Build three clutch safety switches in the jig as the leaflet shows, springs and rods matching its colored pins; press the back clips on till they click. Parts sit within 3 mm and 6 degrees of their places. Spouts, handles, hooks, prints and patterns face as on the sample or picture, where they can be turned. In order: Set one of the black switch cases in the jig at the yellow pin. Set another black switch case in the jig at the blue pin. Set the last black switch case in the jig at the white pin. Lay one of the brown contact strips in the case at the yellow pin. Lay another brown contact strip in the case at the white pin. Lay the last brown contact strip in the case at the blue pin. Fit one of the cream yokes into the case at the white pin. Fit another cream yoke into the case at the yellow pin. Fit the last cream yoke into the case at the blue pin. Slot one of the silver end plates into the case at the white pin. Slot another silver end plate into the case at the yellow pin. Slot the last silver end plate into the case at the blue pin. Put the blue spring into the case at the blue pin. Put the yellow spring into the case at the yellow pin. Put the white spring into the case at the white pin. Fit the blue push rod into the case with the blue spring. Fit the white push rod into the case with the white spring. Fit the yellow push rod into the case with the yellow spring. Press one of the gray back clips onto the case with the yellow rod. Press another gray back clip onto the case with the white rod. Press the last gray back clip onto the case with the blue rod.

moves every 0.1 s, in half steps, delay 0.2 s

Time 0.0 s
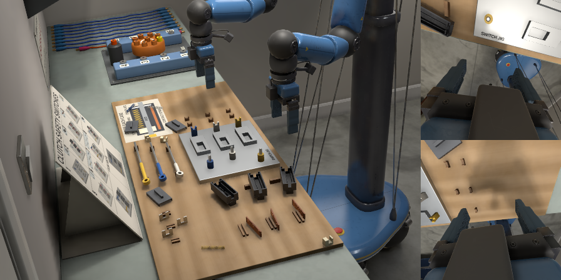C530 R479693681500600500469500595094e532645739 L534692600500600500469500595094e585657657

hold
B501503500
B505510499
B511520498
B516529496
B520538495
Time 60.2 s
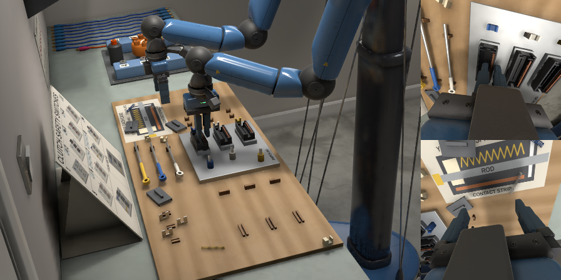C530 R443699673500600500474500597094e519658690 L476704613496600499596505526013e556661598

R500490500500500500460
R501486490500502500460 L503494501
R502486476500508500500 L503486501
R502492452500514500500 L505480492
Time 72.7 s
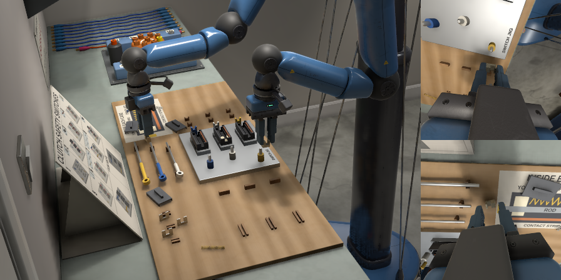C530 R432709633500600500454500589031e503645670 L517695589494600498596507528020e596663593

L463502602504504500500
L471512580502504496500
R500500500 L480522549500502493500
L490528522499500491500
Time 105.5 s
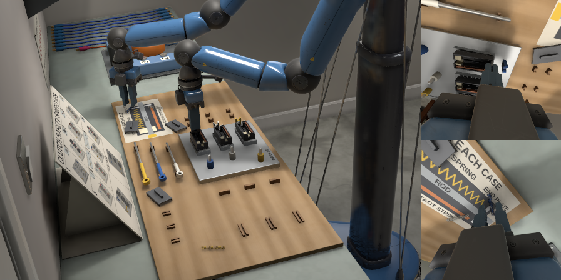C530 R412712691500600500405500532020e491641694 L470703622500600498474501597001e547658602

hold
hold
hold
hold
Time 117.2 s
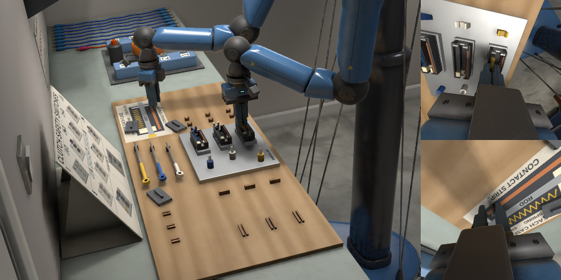C530 R434712688500600500471500404020e513656694 L505703622500600500597500526007e577665594

hold
L498502501
L498504501
L498506501
L500506500
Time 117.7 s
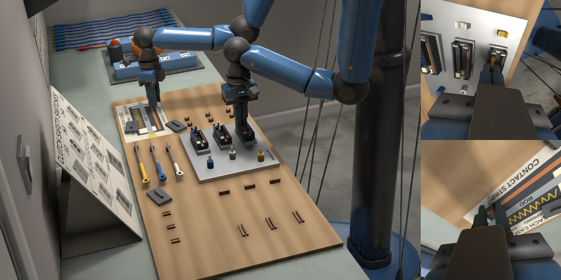C530 R434712688500600500471500404020e513656694 L504703622500600500597500526007e577665594

L500504500
L500502500
hold
hold
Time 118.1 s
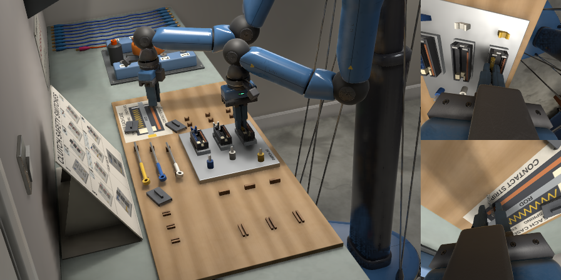C530 R434712688500600500471500404020e513656694 L504705622500600500597500526007e577665594

R500502500
R498508501
R498514501
R500518500
R500516500
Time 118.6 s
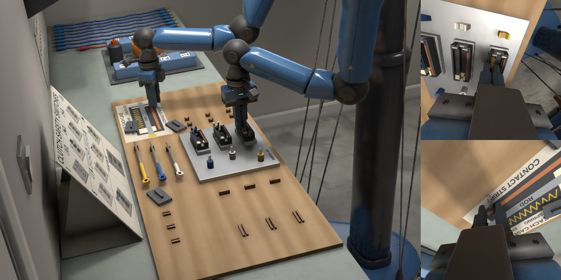C530 R434714688501600500471501404020e513656694 L504705622500600500597500526007e577665594

R500510500500498500487 L500500500499500498507
hold
L500500500500500500500
R500500500
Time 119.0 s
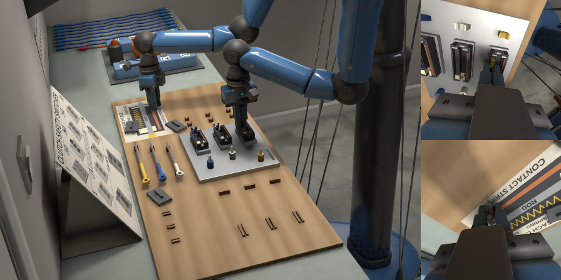C530 R433717688500600500472500404020e513656694 L504705622500600500597500526007e576665594

hold
hold
hold
L500498500
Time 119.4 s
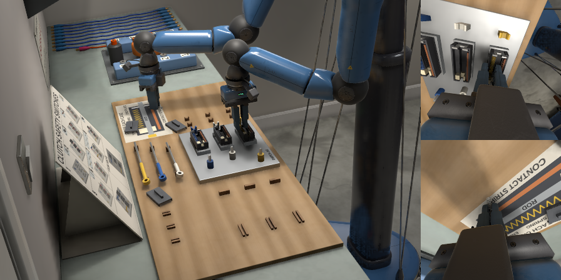C530 R433717688500600500472500404007e513656694 L504705622500600500597500526014e576665594

R500498500 L500496500
R500490500 L502492499
R501482497 L502486496
R509472488500506500500 L505480481
R521464476500512500500 L508476458501500502500
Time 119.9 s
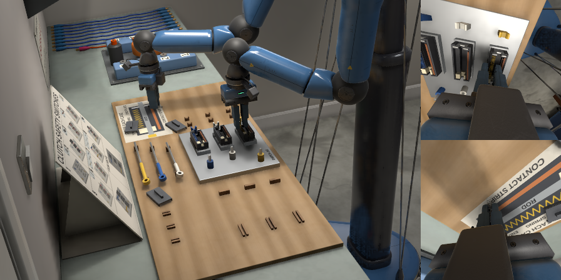C530 R433715688500600500472500404007e513656694 L504703622500600500597500526014e576665594

R538464454500520500500 L513480429502500503500
R554468430500528500500 L518486405500498504500
R569476412500536500500 L520492390
R578482400500542500500 L522496382
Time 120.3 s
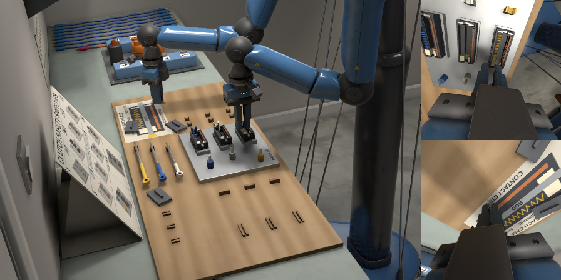C530 R441707678500600500458500409007e519658691 L507699608498600501596502526014e583665592

R580484396500544500500 L523496379497500502500
R580484396499544498500 L522496377
R580486396499544498500 L520498378496498500500
R580486396499544498500 L520498378
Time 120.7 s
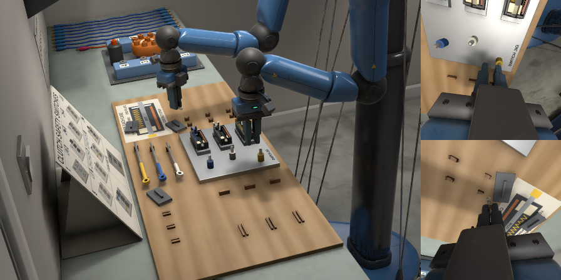C530 R461703653500600501428500431007e530661687 L512698578497600500596503527014e588664594

R580484396499544498500 L520498378496498500500
R580486396499542498500 L522498377
R575492404499540498500 L522498377
R564496415498536501500 L522498377496500498500
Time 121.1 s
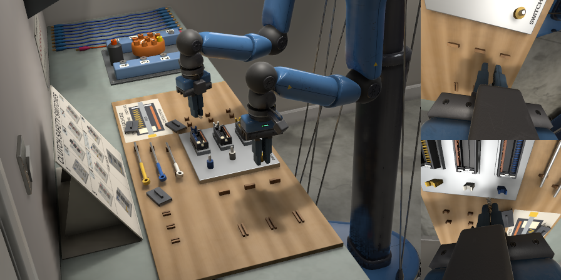C530 R476700633500600501411501454007e535662682 L516697555496600499596504528014e583665594

R546506437498526501500 L521498380496498498500
R529516459499516498500 L518500386498498497500
R514516480499508498500 L514504407500500496500
R503512493 L511506433502500496500
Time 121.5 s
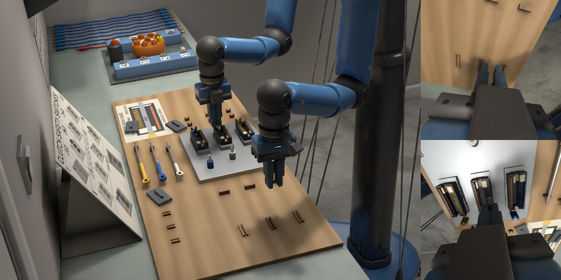C530 R487701619500600501404500473007e537661678 L521697529498600498596503529014e574664585

R500508500 L507508461
L501508483501500497500
L500504496
hold
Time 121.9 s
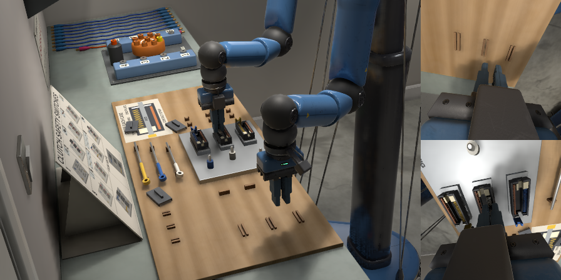C530 R488703618500600500403500474007e537661678 L523699519500600500596500529014e570663579

hold
hold
R500500500
R500502500
R501504502
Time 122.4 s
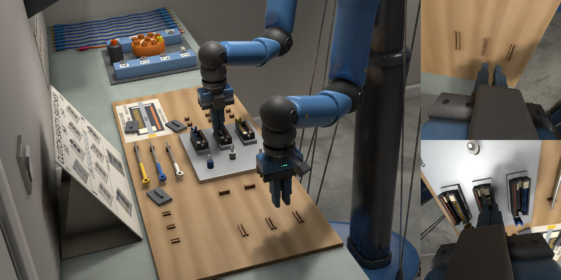C530 R488703618500600500403500474007e537661678 L523699519500600500596500529014e570663579

R501506502
R500506500
R500504500
R500502500
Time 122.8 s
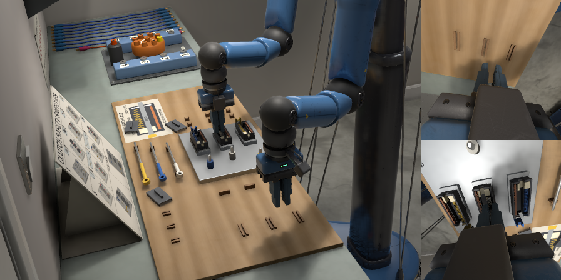C530 R488704618500600500403500474007e537661678 L523699519500600500596500529014e570663579

hold
hold
R500500500500500500507
hold
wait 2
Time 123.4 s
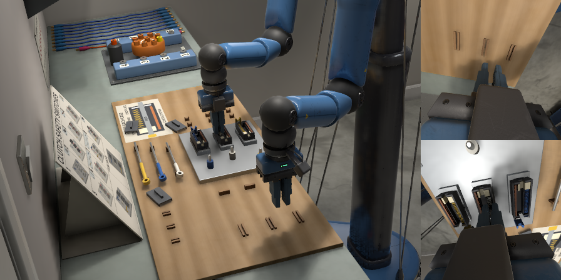C530 R488705618500600500403500474007e537661678 L523699519500600500596500529014e570663579

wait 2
L500498500500500500508
L500494500498500501500
R500496500 L497486502495500503500
R499490503 L485482514494500506500
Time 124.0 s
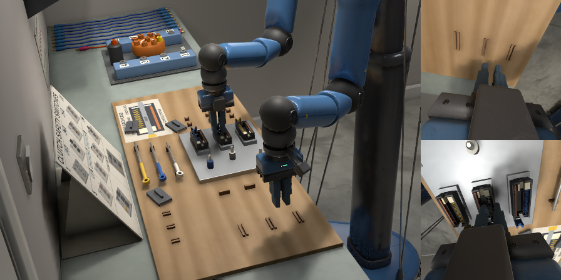C530 R488705618500600500403500474014e537661678 L522699519500600500596500529014e570663579

R499486505 L470482527496500505500
R491480520 L449490547
R477476539 L430498563
R462480565500502500500 L418506573501502497500
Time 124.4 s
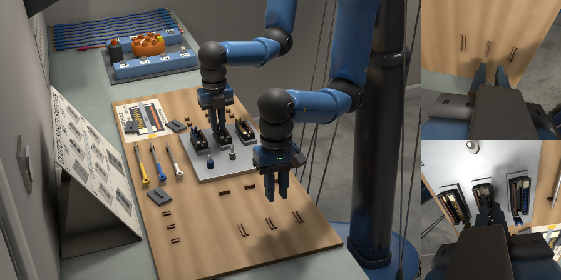C530 R487702619500600500403500474014e537662679 L518696523497600496596504529022e570663581

R450486588 L411510577504502495500
R442492602500502500500 L408512581506500494500
R441494608498502501500 L408512581506500494500
R440496610499502503500 L408512581505502492500
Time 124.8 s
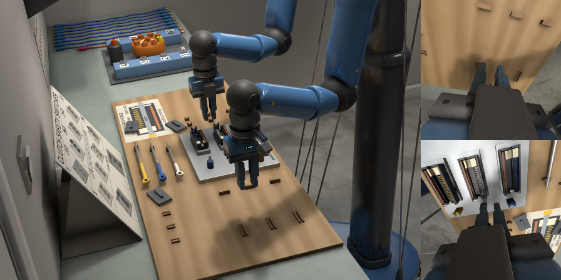C530 R476698638500600500403500476014e537662685 L497698541501600498596500528022e562662582

R439496611 L408512581505502492500
R439496609503502501500 L410514580503502493500
R442498602 L410514580504502495500
R453504584 L407512579
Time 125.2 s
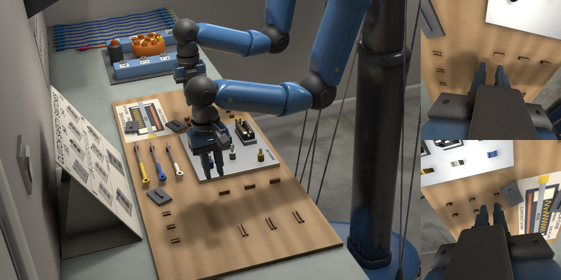C530 R465697659499600499403499477014e535663690 L479700557506600501596494527022e547658582

R465508563502502499500 L407512579502500499500
R479508536 L411512577501500497500
R490508515 L418512573501500497500
L433514559502502499500
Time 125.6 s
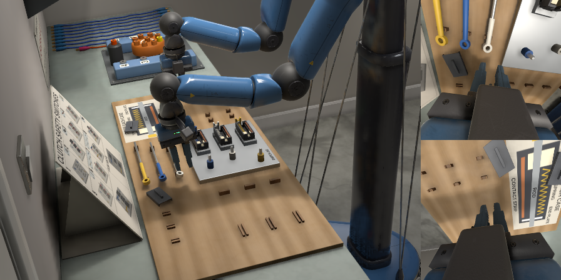C530 R455699676501600499402500478014e531662692 L457704577510599502596490526022e530649586

L450516541
L471514522503500501500
L487510510
R500500500
